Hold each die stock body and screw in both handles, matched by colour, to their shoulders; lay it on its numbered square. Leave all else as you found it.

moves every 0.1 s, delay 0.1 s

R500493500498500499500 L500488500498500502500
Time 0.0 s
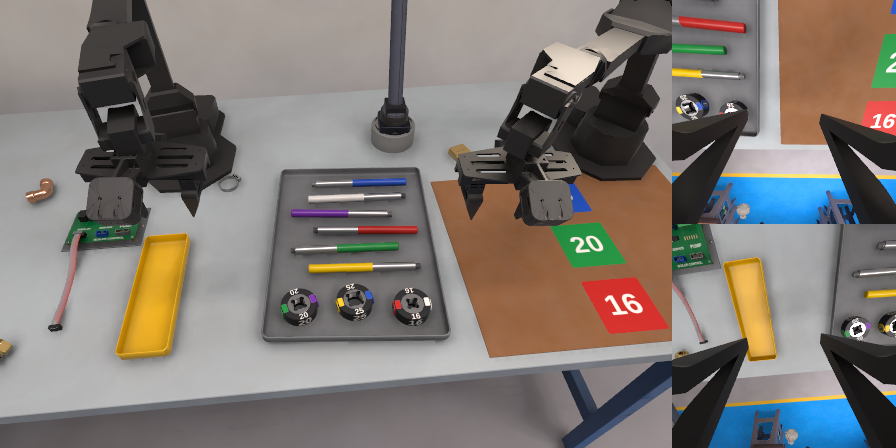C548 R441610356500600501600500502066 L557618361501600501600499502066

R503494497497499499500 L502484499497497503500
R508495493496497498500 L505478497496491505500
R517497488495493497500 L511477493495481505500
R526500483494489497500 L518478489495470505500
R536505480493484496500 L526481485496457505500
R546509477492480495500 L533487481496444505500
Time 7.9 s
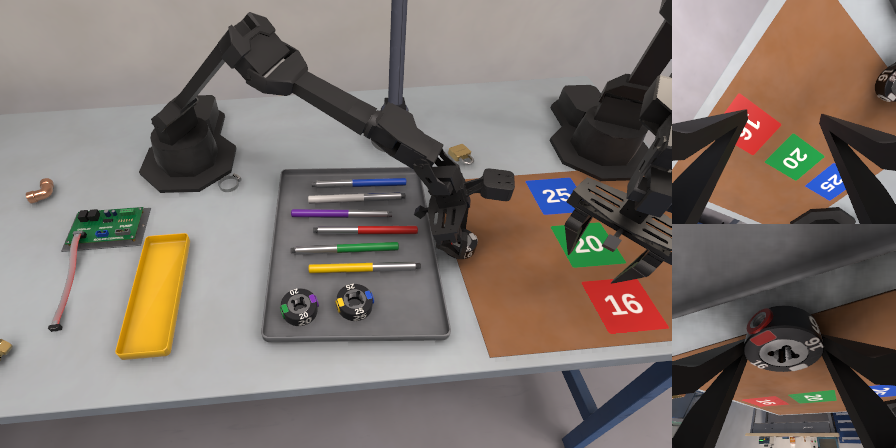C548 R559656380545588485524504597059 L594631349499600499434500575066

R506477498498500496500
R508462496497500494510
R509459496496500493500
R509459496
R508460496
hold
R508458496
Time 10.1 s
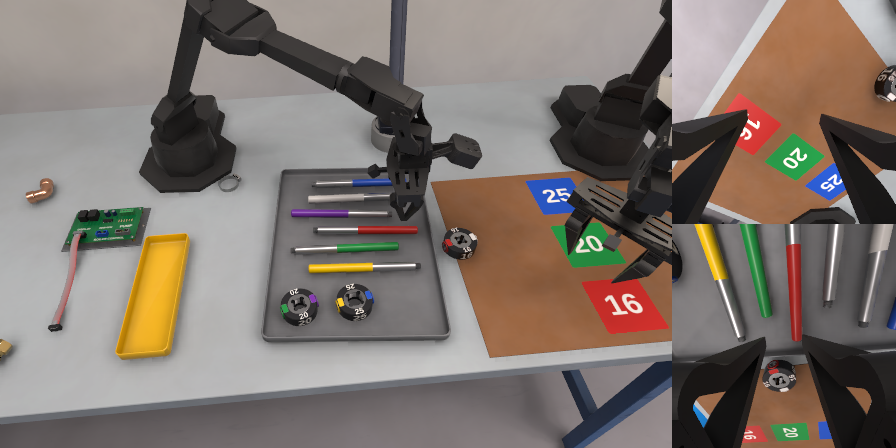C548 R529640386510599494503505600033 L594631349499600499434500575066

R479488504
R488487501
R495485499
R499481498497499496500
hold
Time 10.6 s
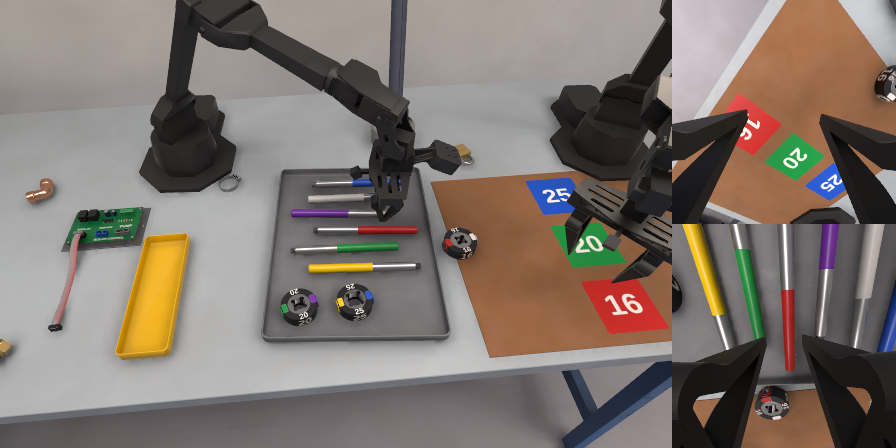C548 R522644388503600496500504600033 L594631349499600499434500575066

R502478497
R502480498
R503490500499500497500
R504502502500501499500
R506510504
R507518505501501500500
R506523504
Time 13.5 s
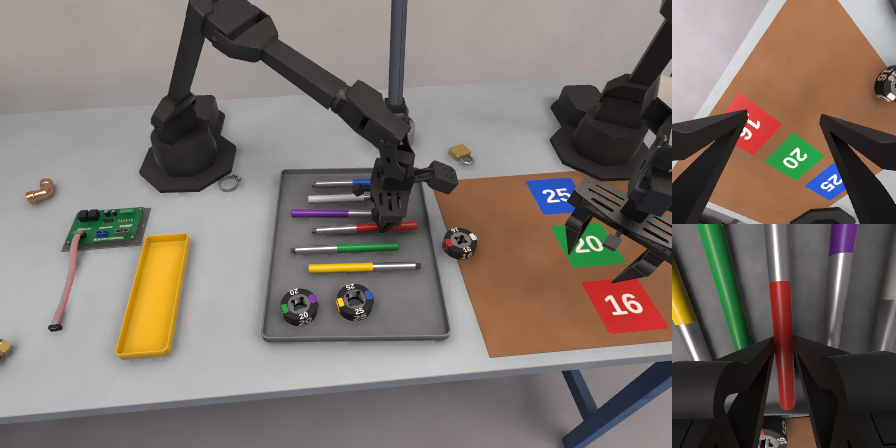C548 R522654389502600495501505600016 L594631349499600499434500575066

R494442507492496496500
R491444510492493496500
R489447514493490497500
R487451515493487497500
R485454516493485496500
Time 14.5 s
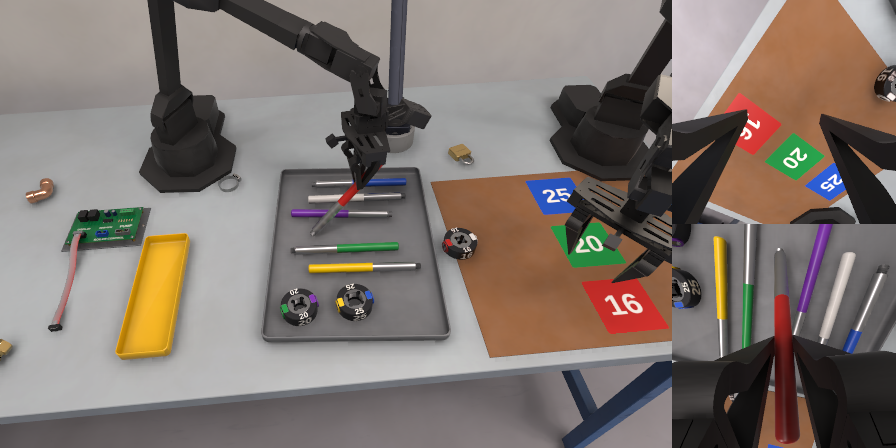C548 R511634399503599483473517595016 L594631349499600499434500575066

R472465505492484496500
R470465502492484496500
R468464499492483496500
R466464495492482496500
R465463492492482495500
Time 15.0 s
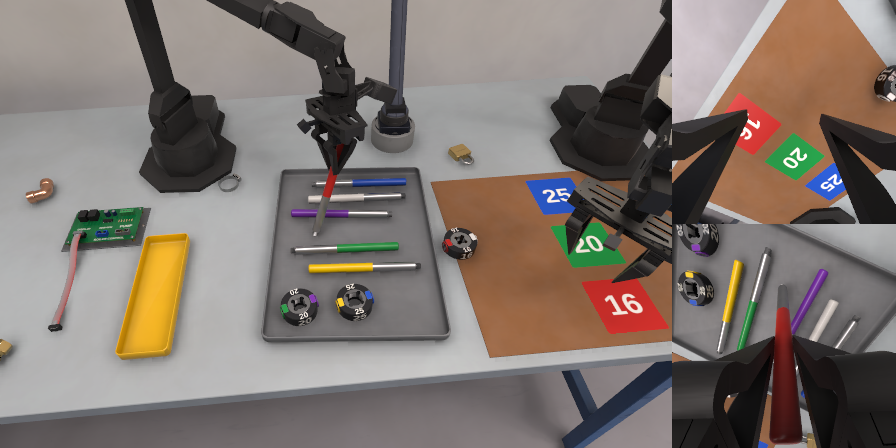C548 R499627401506597478452522585016 L594631349499600499434500575066

R465464490492482495500
R467465489492484495500
R471468489492486495500
R477472490493489495500
R483476492495492496492
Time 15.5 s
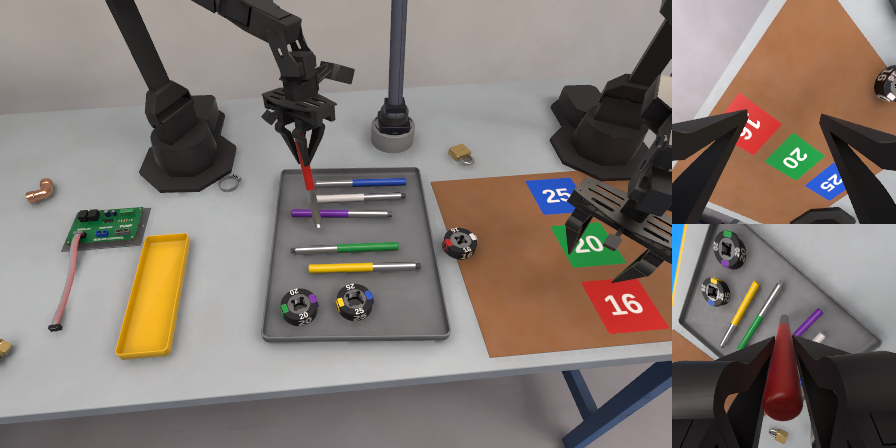C548 R487619397513595473434528569016 L594631349499600499434500575066

R489481495496495496492
R494484497497498496492
hold
hold
hold
R502481499496500495500 L494488499496501502500
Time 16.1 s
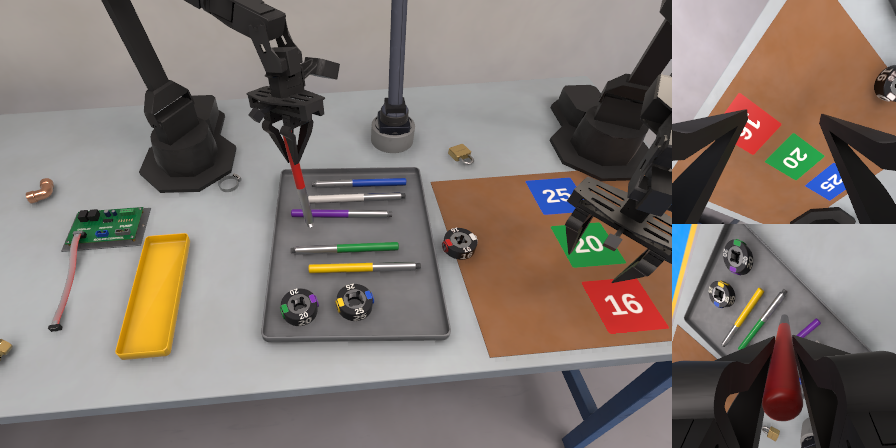C548 R484617395514595472430530565016 L594631349499600499434500575066

R506474497495500494500 L487493500497503502500
R509466495493500492500 L477495506497506501500
R513458493492500489500 L467497512498509501500
R515450491490500487500 L457500519498513501500
R518442489489500486500 L448502525498515501500
R522439487488500485500 L442504532498517501500
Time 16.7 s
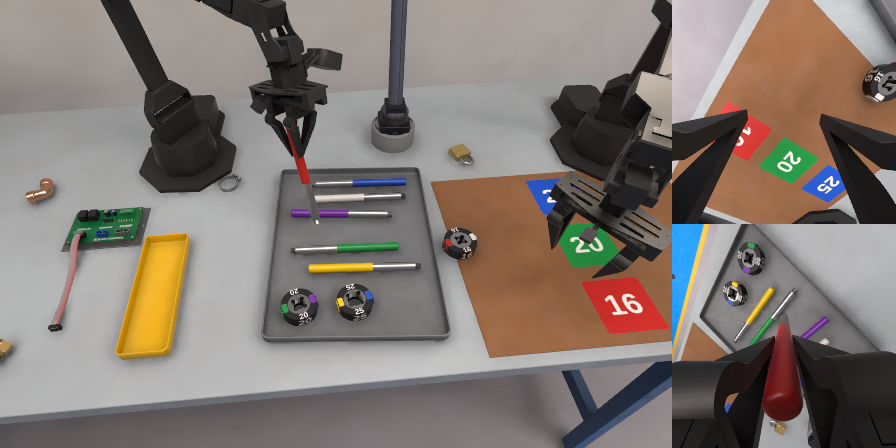C548 R486611394519593468432536564015 L587632352499600499440501580066

R526439485487500485500 L439504538498518501500
R527441484487500485500 L440505542498518501500
R528441483487500485500 L442505544499518501500
R528443483488500485500 L450510543499516501500
R528443483488500486500 L459515540500513500500
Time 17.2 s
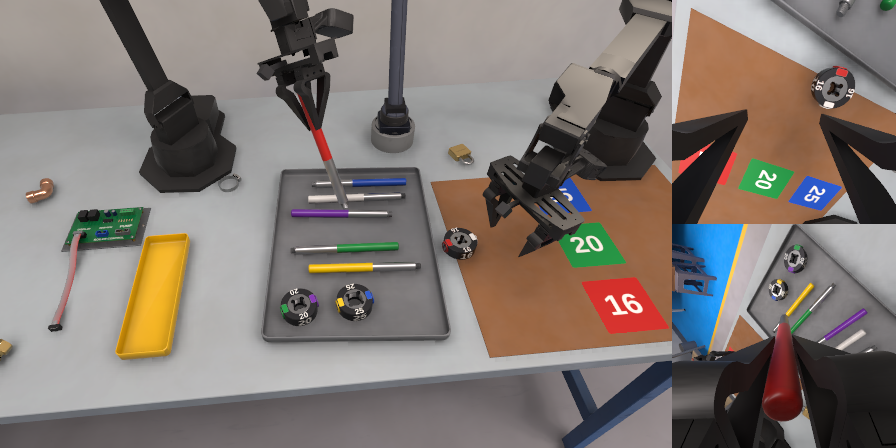C548 R495593389532584456439554558015 L566636366499600499459501591066

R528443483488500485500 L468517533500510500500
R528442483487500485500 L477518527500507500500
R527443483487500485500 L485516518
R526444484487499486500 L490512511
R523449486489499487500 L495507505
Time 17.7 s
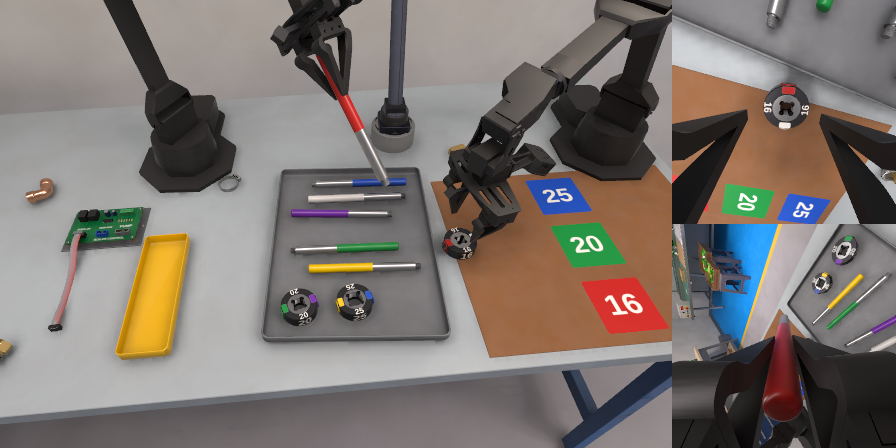C548 R505575382545571445449571549015 L554642378499600499472501596066

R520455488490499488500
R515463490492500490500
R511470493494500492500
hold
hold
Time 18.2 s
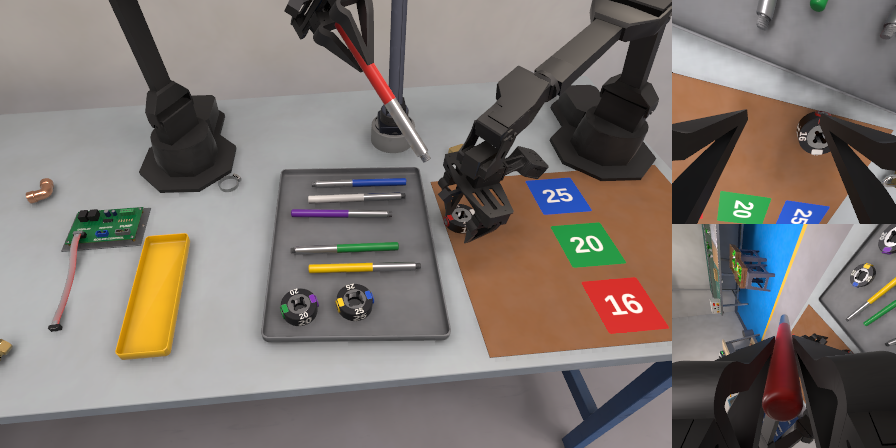C548 R512563378553559439458580542015 L553644379499600499472501596066

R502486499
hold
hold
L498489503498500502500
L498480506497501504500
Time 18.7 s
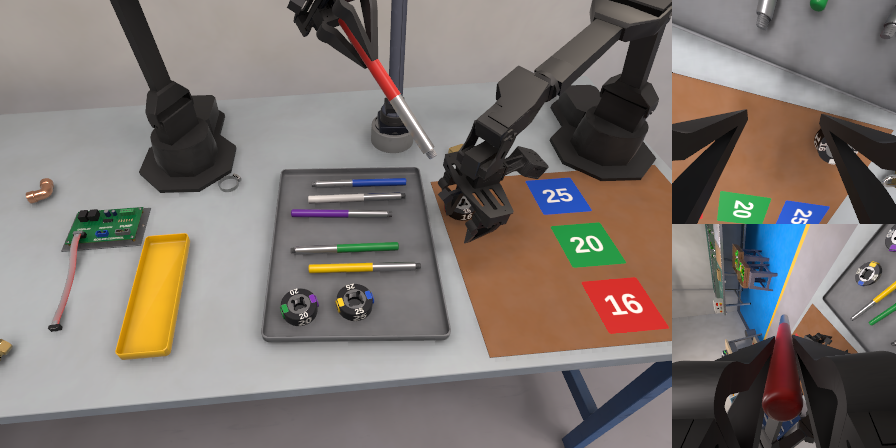C548 R513562378553558439458581541015 L553644379499600499472501596066

L498477512
L498476518
L499477526497502505500
L501481533
L503483537497503504500
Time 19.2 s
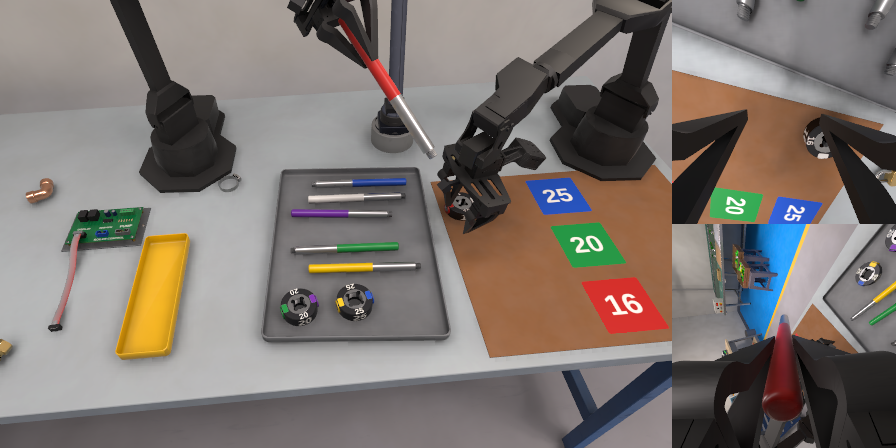C548 R513562378553558439458581541015 L553644385499600499474501596066

L505485538497503504500
L506486535
L506486529498502504500
L504486521498502503500
L502486514
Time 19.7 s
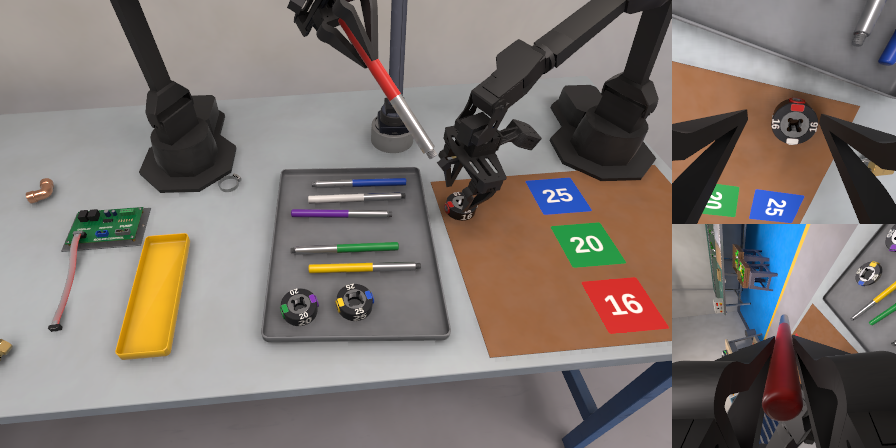C548 R513561378553558439458581541015 L556644399499600499477501597066

L500486509
hold
L498484502
hold
L498486500
L499496501499501502500
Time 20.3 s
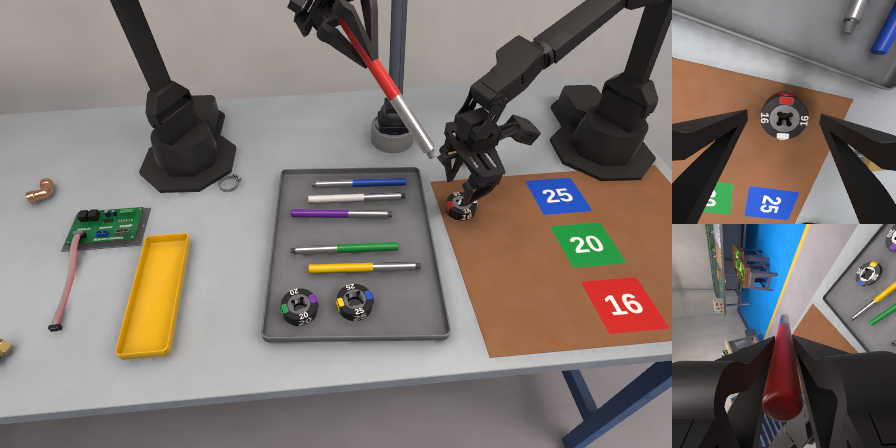C548 R513561378553558439458581541015 L556644402500600499478501597066

L499507502499502500500
L499516503499503500500
L500523504499503499500
L503526503
L505523501499502500500
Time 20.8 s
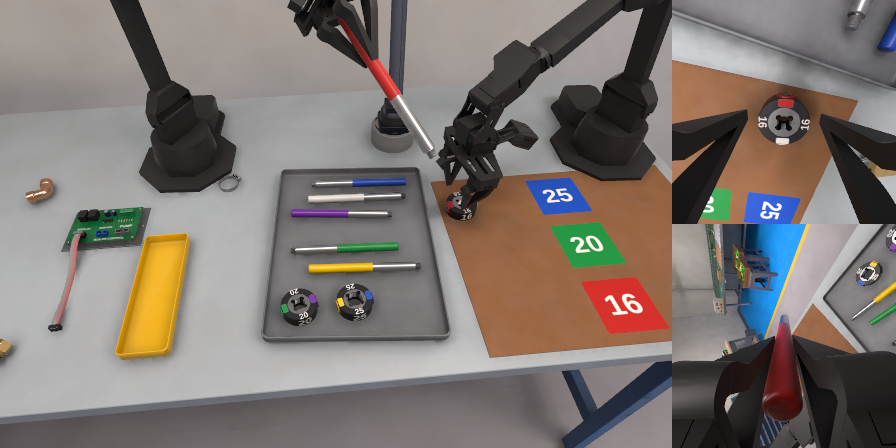C548 R513561378553558439459581541015 L556648402500600498479502598066

L507517500498501501500
L508509500498501503500
L508502499498500503500
L506496498498500504500
hold
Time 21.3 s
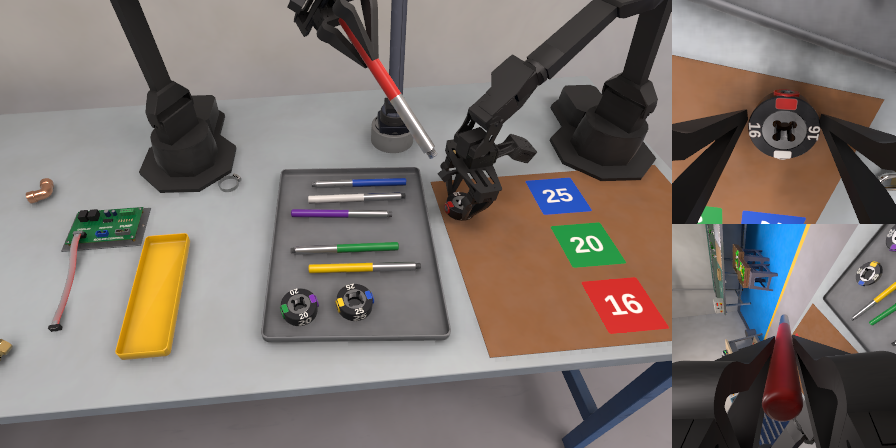C548 R513561378553558439459581541015 L559656403501600497481503598066

hold
hold
L497485497
hold
hold
L497485497498500504460
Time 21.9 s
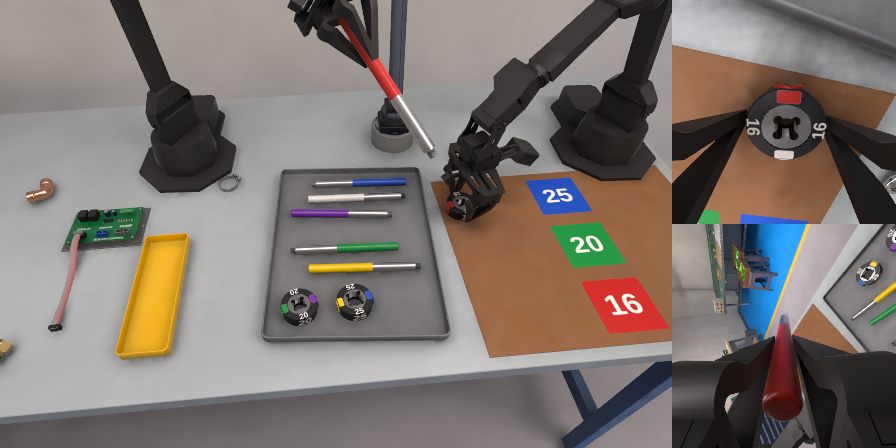C548 R513561378553558439459581541015 L560658403501600497481503598066

L497485497498500504460
L497485497498500504460
L497485497498500504490
L494483496498500504490
L489479495497500505490
L485473493
L482468491497500506500
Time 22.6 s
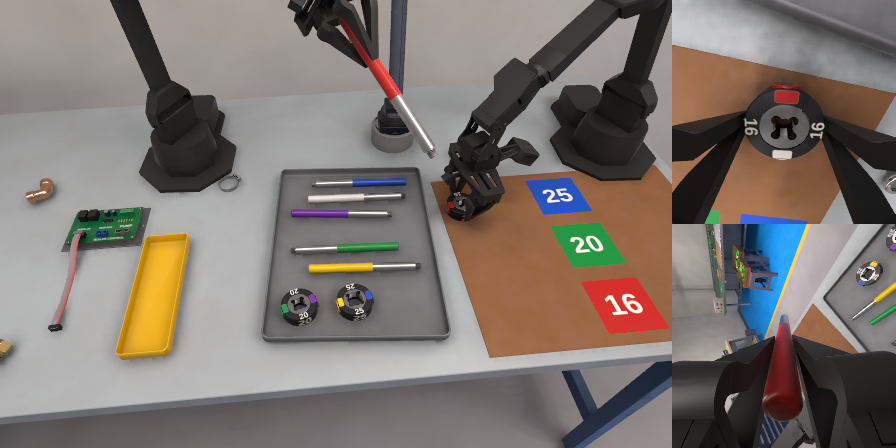C548 R513561378553558439459581541015 L560657403501600497481503598060

L479461490497500507500
L478453488496501509500
L475448484494502513500
L471446478492503517500
L470448471489504522500
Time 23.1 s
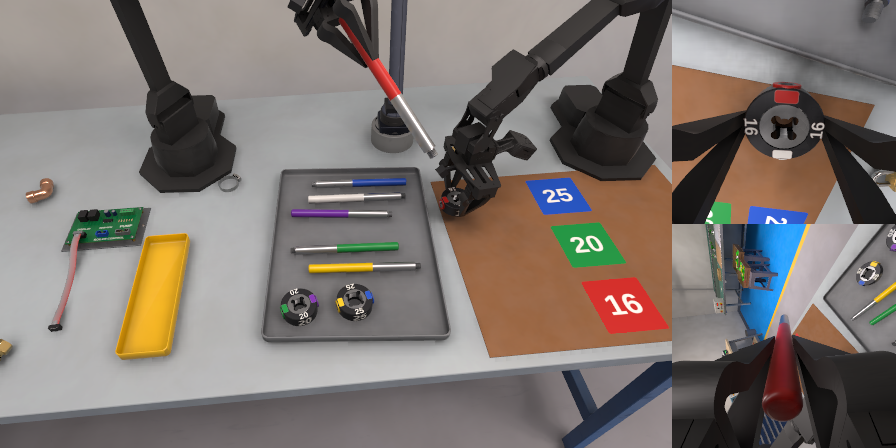C548 R513561378553558439459581541015 L556651400498600496481504598060

L472454466487505526500
L473455461483506529500
L475452456480506532500
L478447454476506532500
L480440452473505533500
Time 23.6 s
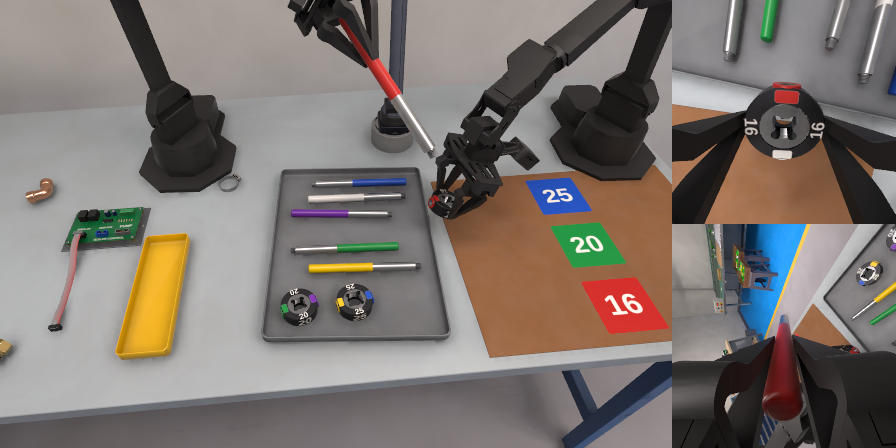C548 R513561378553558439459581541015 L547642389472595483487514598060

L485434452471504532500
L490428453470503531500
L497423455468502529500
L503419457467500528500
L509416460465499527500
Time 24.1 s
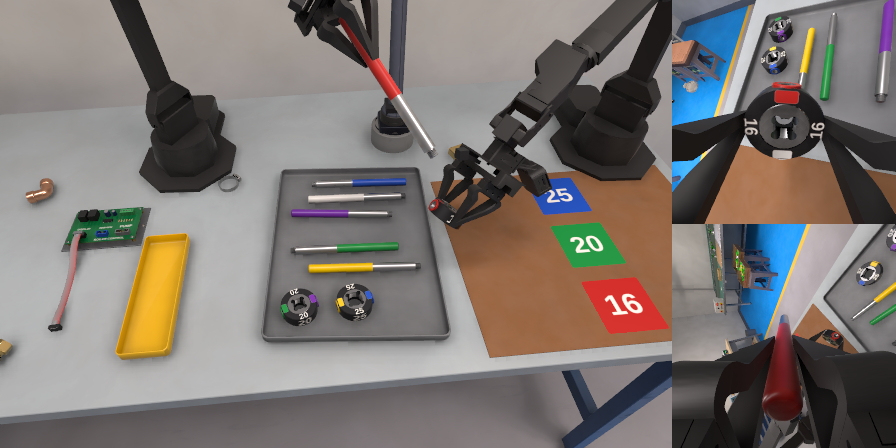C548 R513561378553558439459581541015 L541628372442569458485542590060

L516414463464498525500
L522412467463496523500
L528412471464494522500
L532415477466493520500
L533422483470493517500
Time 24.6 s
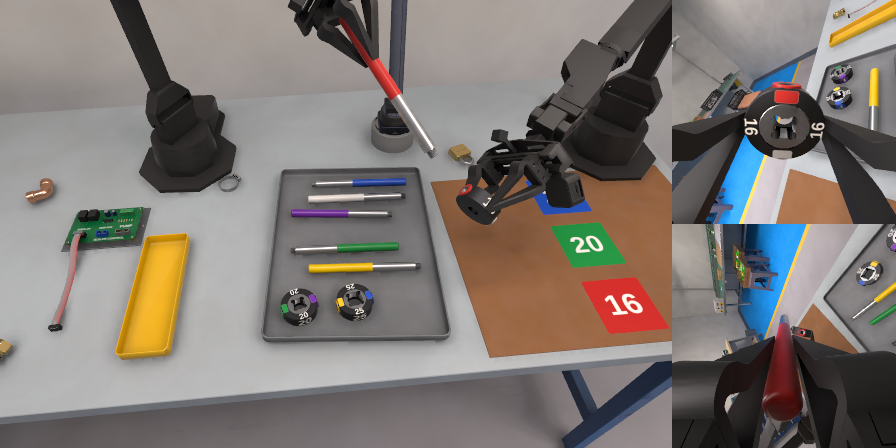C548 R513561377553558439459581541015 L546607358430530435470570565060

L529432490475494514500
L524443495480495511500
L518453499485497509500
L513461501
hold
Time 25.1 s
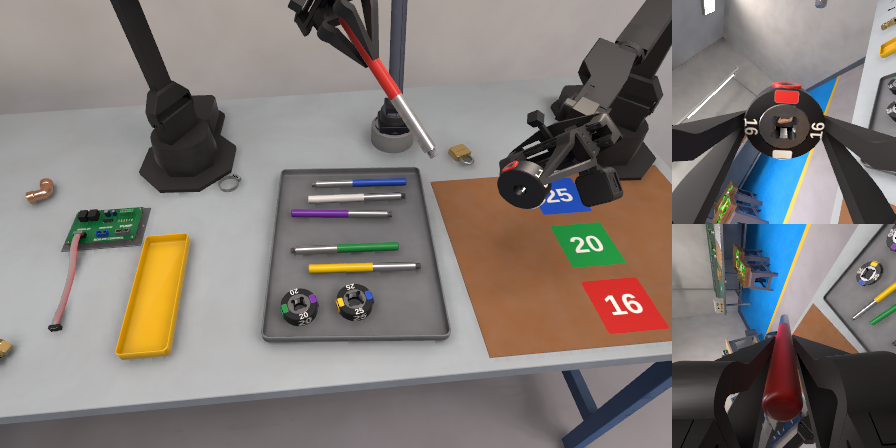C548 R513561377553558439459581541015 L555593352433503426457580542060

hold
hold
R502489502498500498500 L505472504
R506490503 L504473503
R514490506
R521490507499499498500
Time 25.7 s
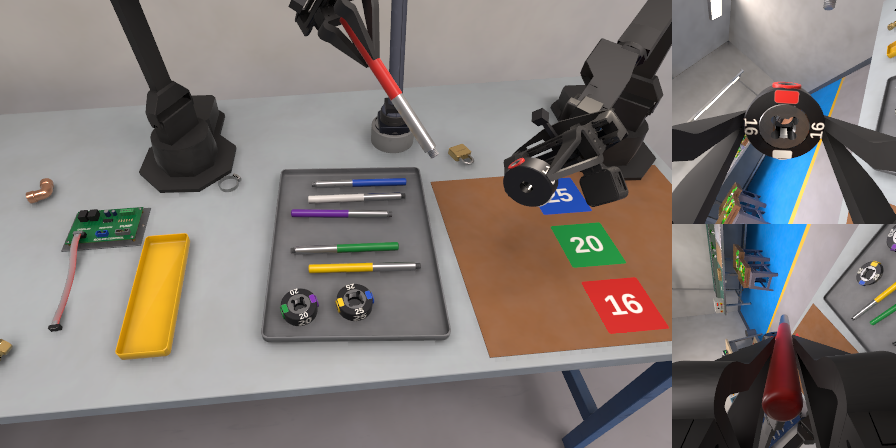C548 R514561378553558438458581541015 L555592352433501426456581540060

R528490509
R532491509
R531492507
R527493506
R520492503
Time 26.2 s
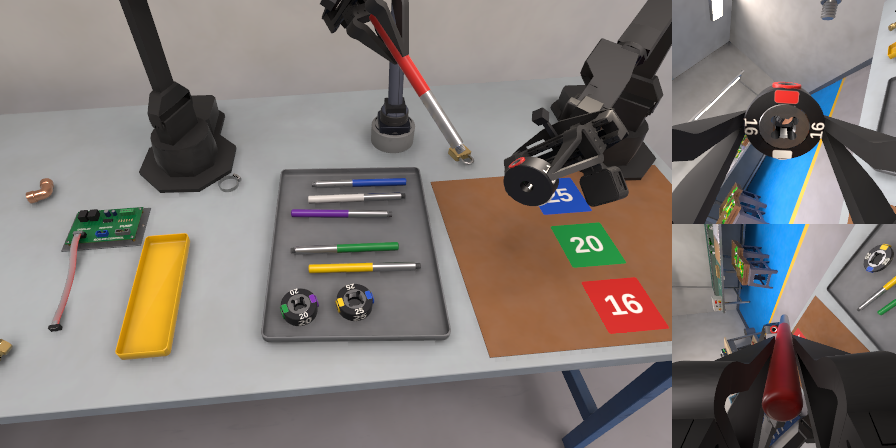C548 R524562381553559439458581541015 L555591352433500426456581540060

R513490501498500497500
R507488500
hold
hold
hold
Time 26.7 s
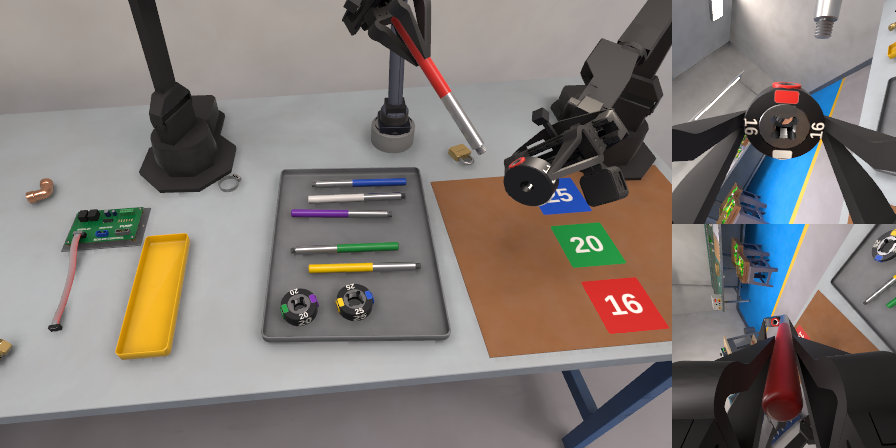C548 R530563381554559439457581541015 L555591352433500426456581540060

hold
R502487500498499496500 L503474503
R504486499 L502473504495500505500
R508485497498498496500 L502472504
R511484494498498496500 L501472505494501506500
R513483493499498495500 L501472505
R513484492499498495500 L501472505
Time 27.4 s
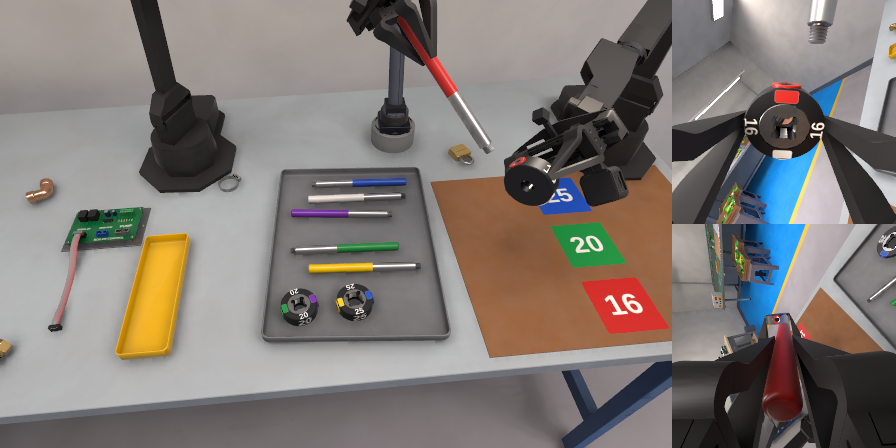C548 R532563381555558440457581540015 L555591352433500426456580540060

R511484493
R508485494
R504486496499499496500
hold
hold
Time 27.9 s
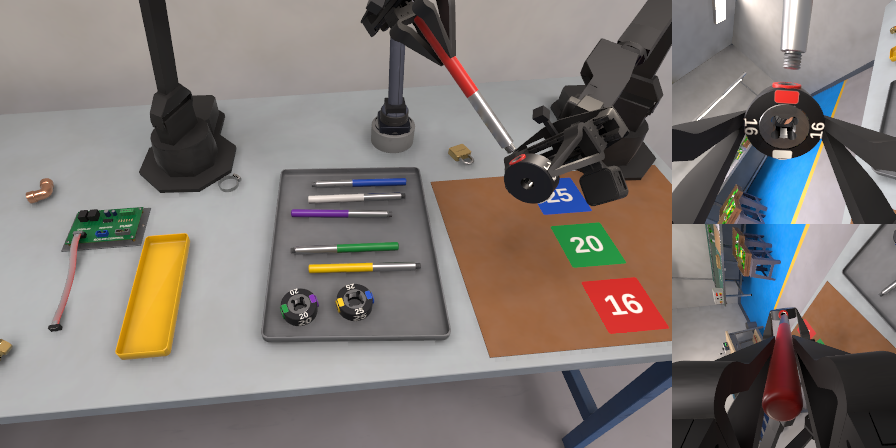C548 R537562379557558442458582540015 L555590352433498426455580539060

R498485499498500497500
hold
hold
R496484500 L501475505
R495483500498500496500 L500475505
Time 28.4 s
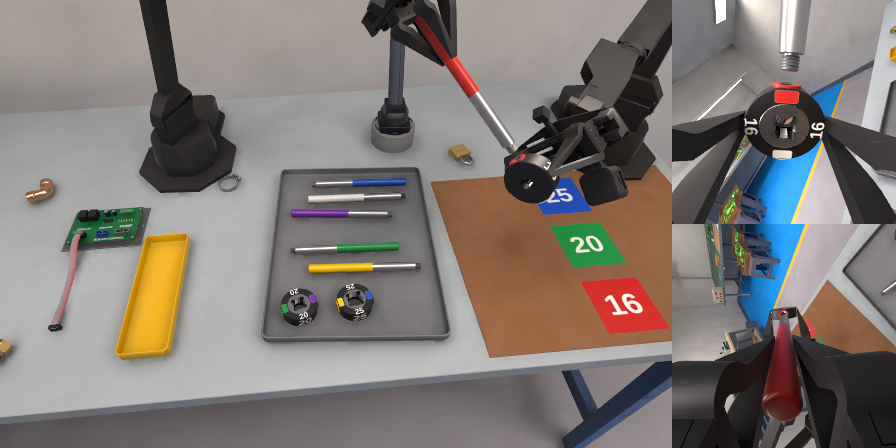C548 R537562379558558442458582540015 L555590352433498426455580539060

L500475506
R495482499 L499475506495501505500
hold
L500475506
R495483500 L500476505
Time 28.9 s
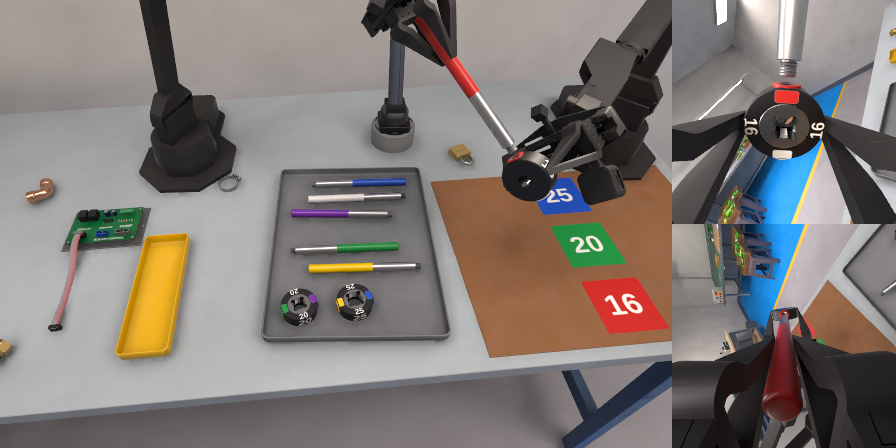C548 R537562378558558442458582540015 L555590353432497426455580539060

hold
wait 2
R494482501 L503476502
R494481501
R493480501 L504476501
hold
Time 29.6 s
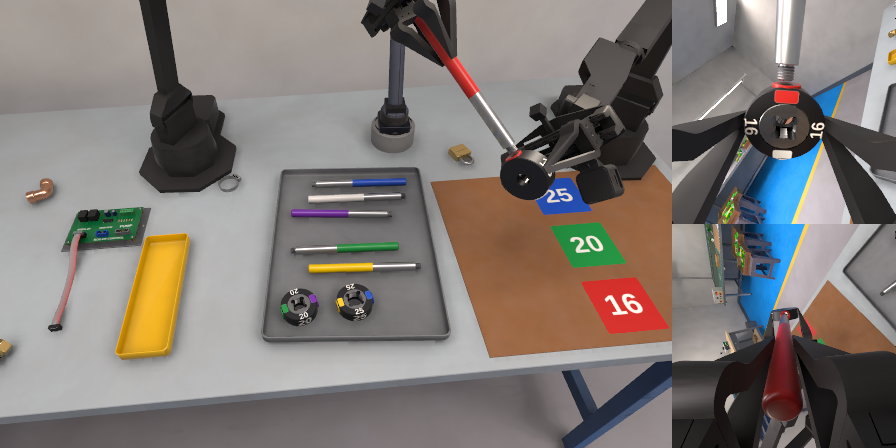C548 R537562378558558442458582540015 L554590353432497427455580539060

R493480500 L505475501496499505500
hold
hold
hold
L503475502495500504500
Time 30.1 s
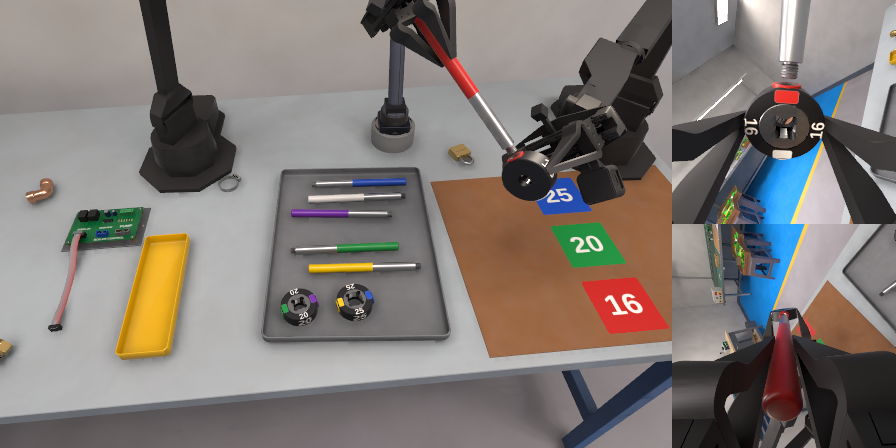C548 R536562378558558442458582540015 L555590353432497426454580539060

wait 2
L502475504
L501474505495501505500
R493479501 L500474506
L499473507
L499474507495501505500
L499473507
hold
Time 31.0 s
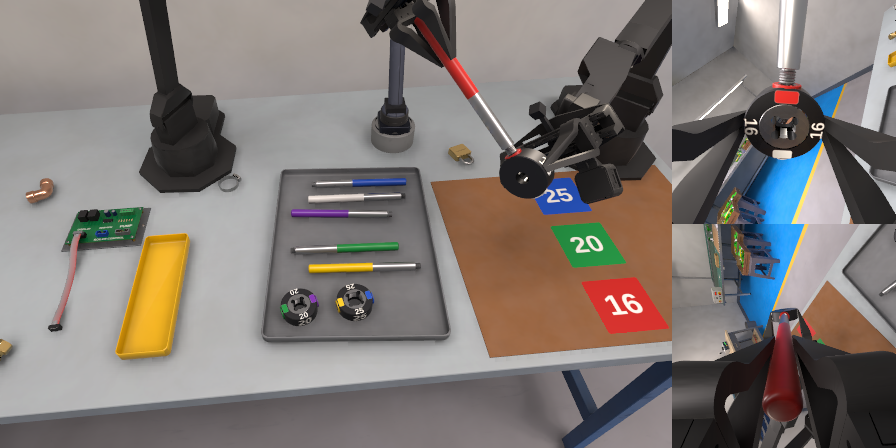C548 R536562378557558442458581540016 L554589354432496427454580539060

hold
hold
R496485500504506491500 L502474504
R499490499513513485500 L502475504
R499491499524524475500
R500491498532531468500
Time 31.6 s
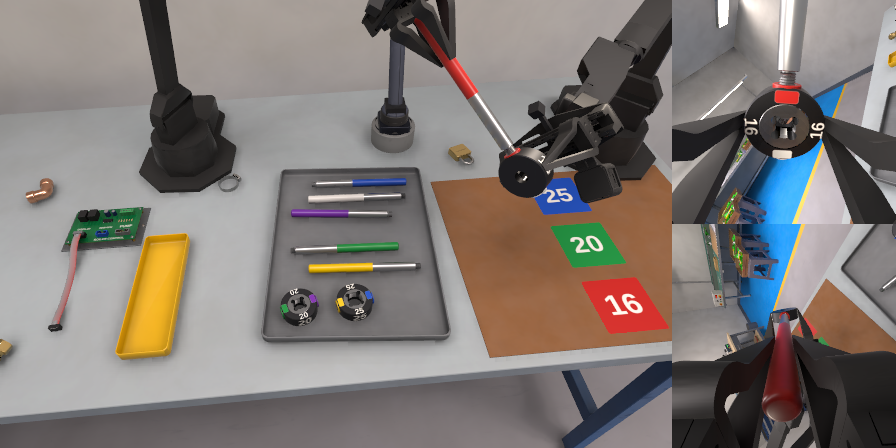C548 R536562378557558443464581546016 L554589354432496427454580539060

R499491498537536463500
R499490499539537460500
R497486500539538459500
R494482501539538458500
R492478502538538457500
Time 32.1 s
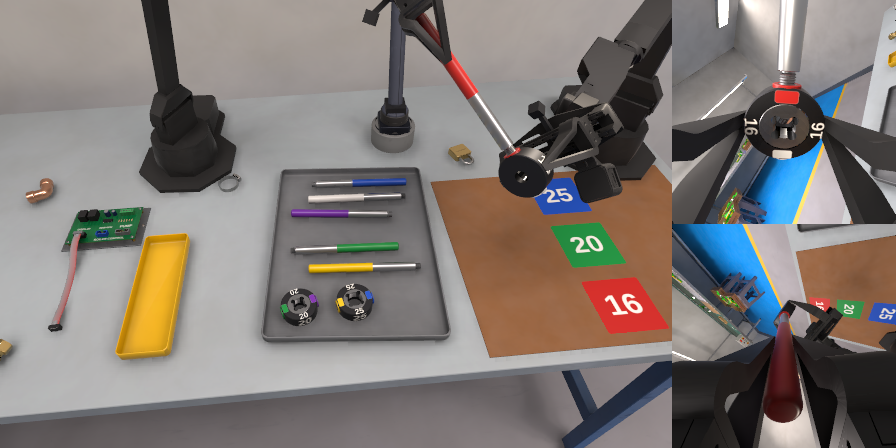C548 R536562378558561445528548583016 L554589354432496427454580539060

R490475502538538456500
R490474502538538456500
R489475502538538456500 L502475504
R489475502537538457500
R489475502537539457500
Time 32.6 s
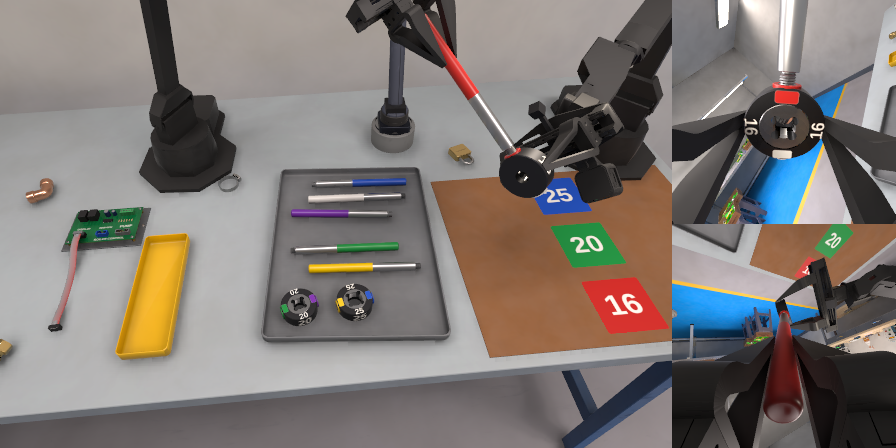C548 R536562378560561448577474558016 L554589354432496427454580538060

R489475503537539457500
R490475504537539458500
R490476504537539458500
R490477504537539458500
R491480503538539459500
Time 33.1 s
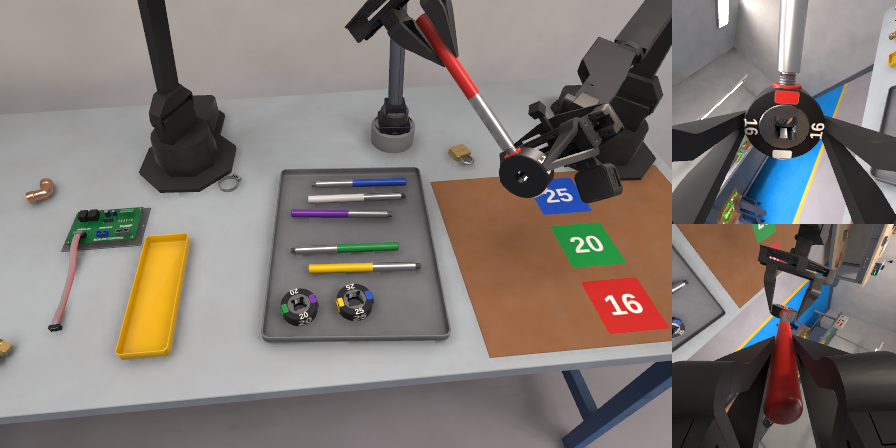C548 R536562378561559447561423484016 L554589354432496427454580539060

R493484502539539460500
R493485502540539460500
R493486503539538461500
R493486503534533466500
R493486503527526473500
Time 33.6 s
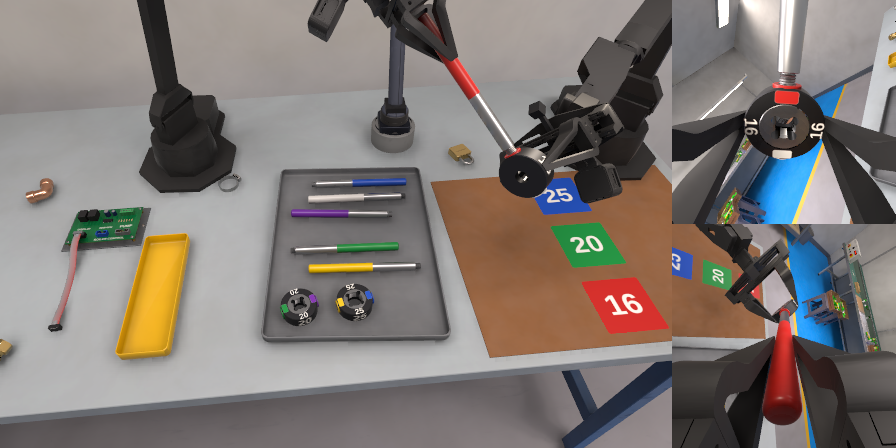C548 R536562378561559447494437423016 L554589354432496427454580539060

R493485503516516482500
hold
R494484503502503494500
hold
R494484503499501496510
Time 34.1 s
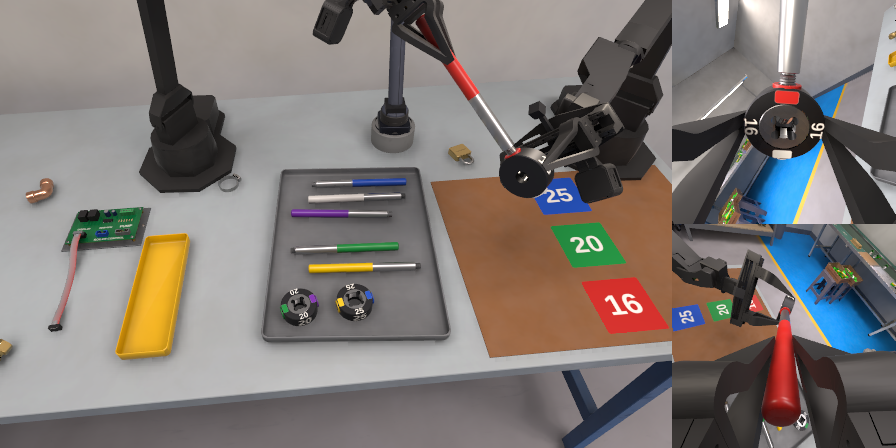C548 R536562378561559447464462415016 L554589354432496427454580539060

R494484503499500496504
R494484503496498499504
R494483502483486510500
R495481501468472523528
R495481501457462533500
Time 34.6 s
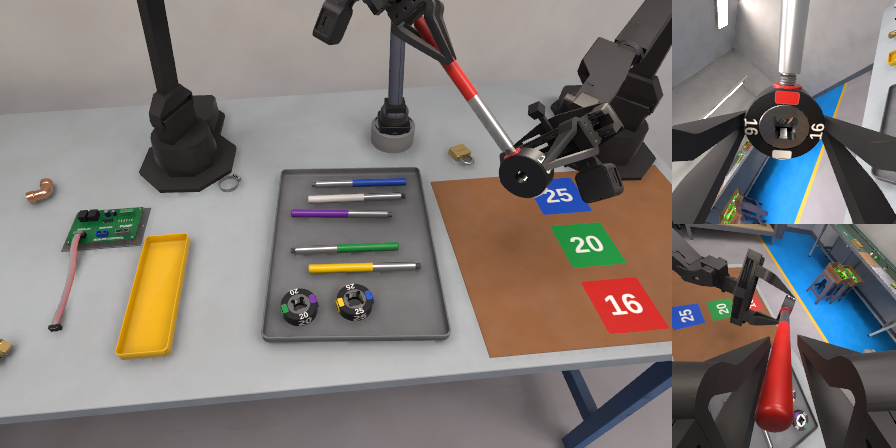C548 R536563378561559447467458415026 L554589354432496427455581538060

R495480500452458537500
R495480500451457538500
R496480501451456538500
R496480502451456538500
R497480502451456538500
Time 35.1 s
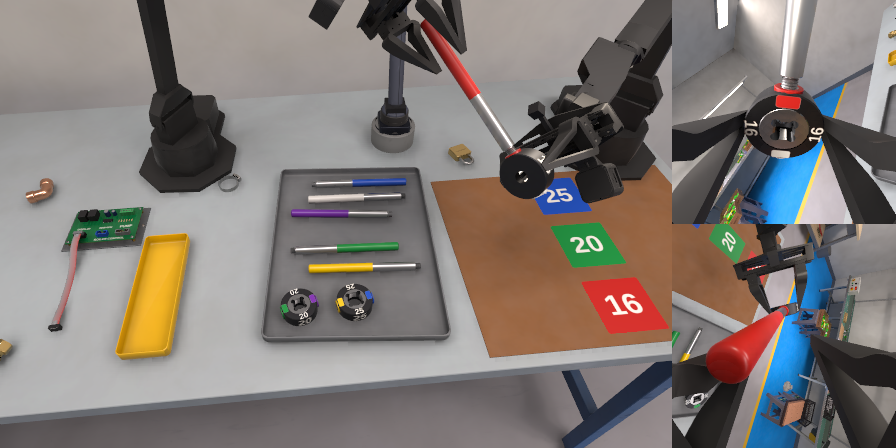C548 R536562377561559446543419460048 L554589354432496427455581538060

R497480502452457537500
R497480503452457537500
R497481504452457537500
R497481504452457537500
R497482504452457537500
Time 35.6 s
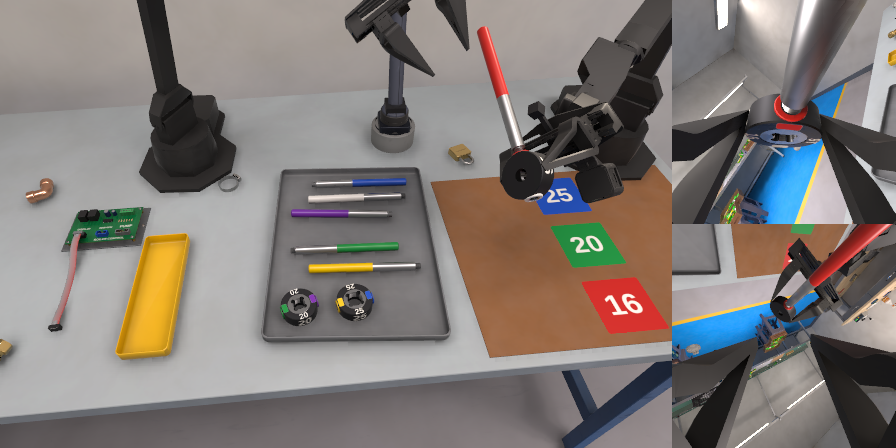C548 R536562377562557446579459546048 L554589354432496427455581538059

R497483505452457537500
R496484505453457538500
R495485505453457538500
R495485506453457538500
R495485505453457538500
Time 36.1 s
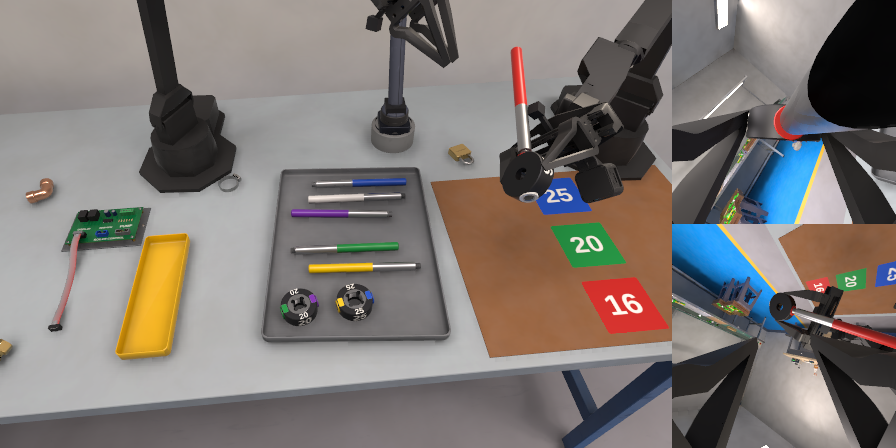C548 R537561378563557447533541585048 L554589354432496427455581538060

R494485505453457538500
R494485505453457538500
R494485504453457538500
R494485504453457537500
R494484503453457538500
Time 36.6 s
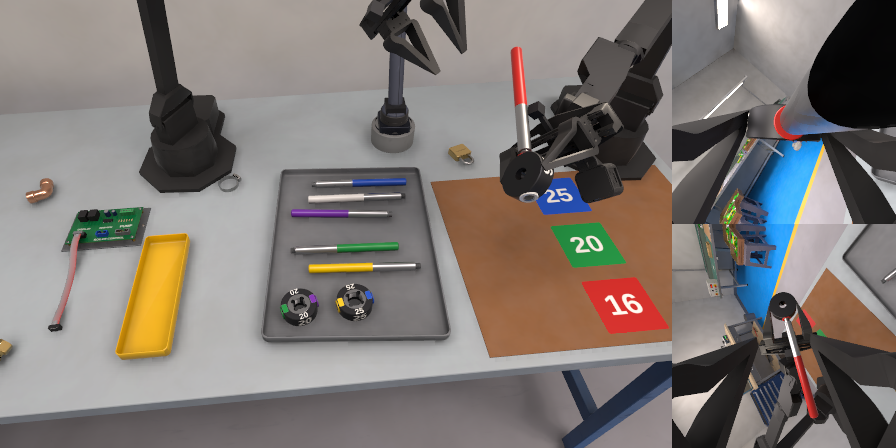C548 R537562378562559448454581536048 L554589354432496427455581538060

R493484503452457538500
R493484502452457538500
R493484502452456538485
R493484502452456539500
R493485501455459537500
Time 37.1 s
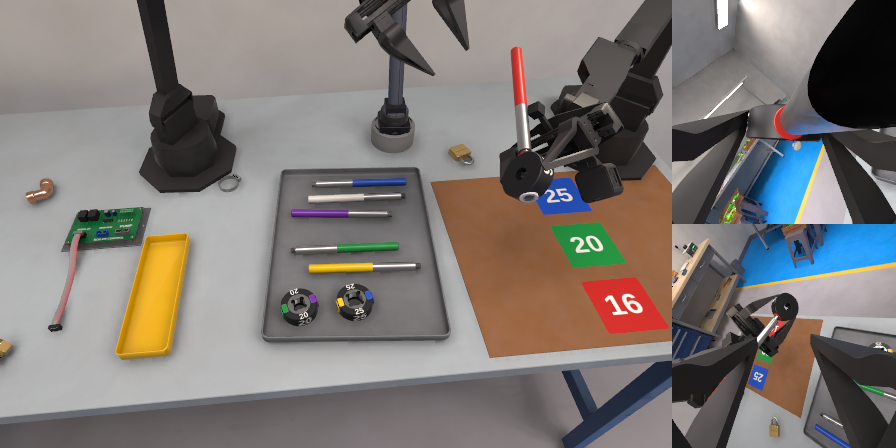C548 R536563378561559448422537450048 L554589354432496427455581538060

R493484501466470526500
hold
hold
R495484502496498499500
hold
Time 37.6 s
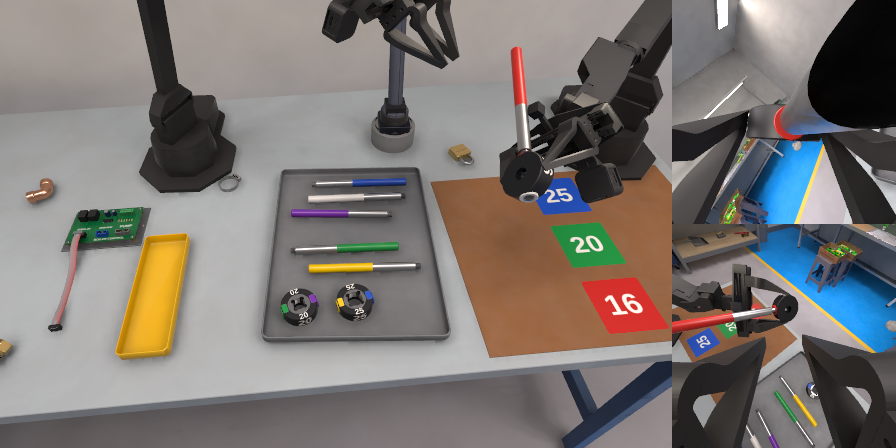C548 R536563378561560448445484418033 L554589354432496427455581538060

hold
R489477507498500496500
R484470513
R475462521 L503474503495500504500
R467453527 L503473503492500501500
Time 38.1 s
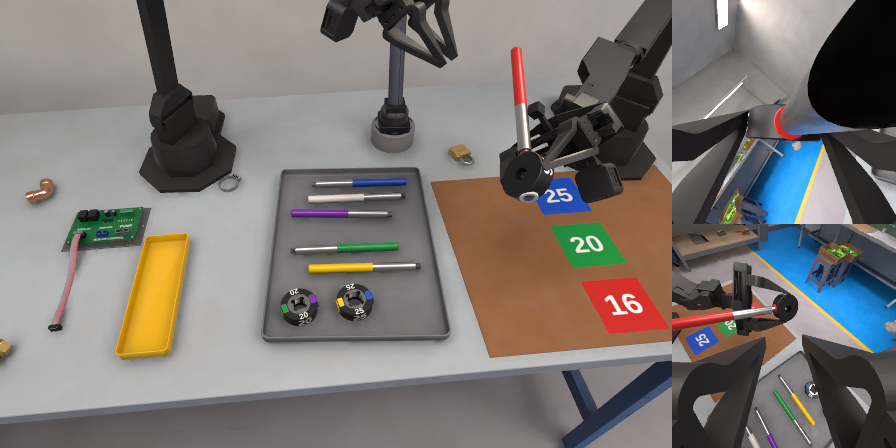C548 R535562379560560448445483418033 L554589354432496427455581538060

R461450531 L503473503487499497500
R460452530 L503473503482499492500
R464458526 L503473503477498487500
R471465520 L503473503473498482500
R478473514 L503473503470497479500
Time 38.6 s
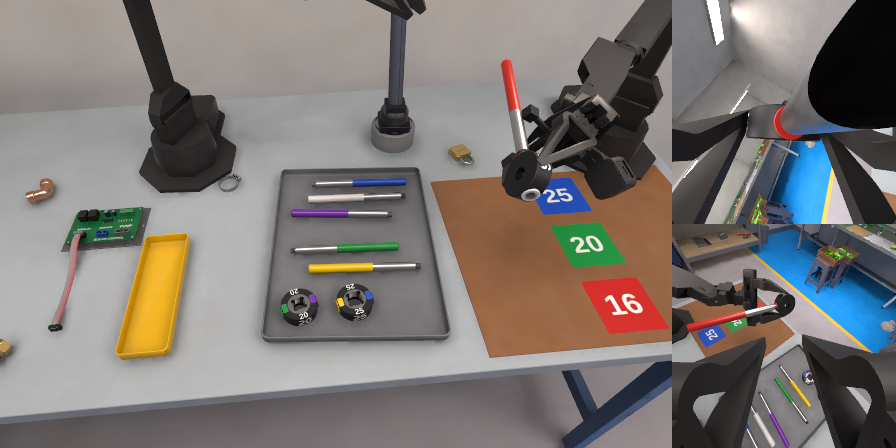C548 R525551388561560447445483418033 L554589354431496427470592523060

L503473503468497477500
L503473503467497476500
L503473503467497476500
L503473503467497476500
L503473503466497475500
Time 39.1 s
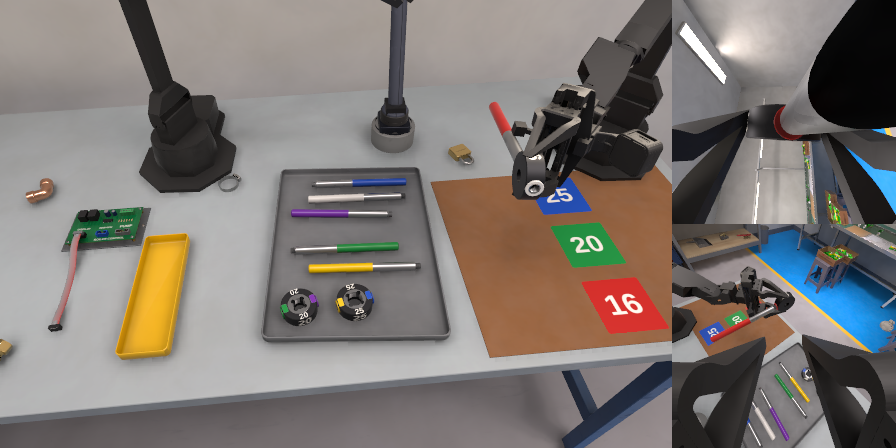C548 R523550390561560447445483418033 L554589354432496427510598485060

L503473503466497475500
L503473503466497475500
L503473503466497475500
L503473503466497475500
L503474503466497475500
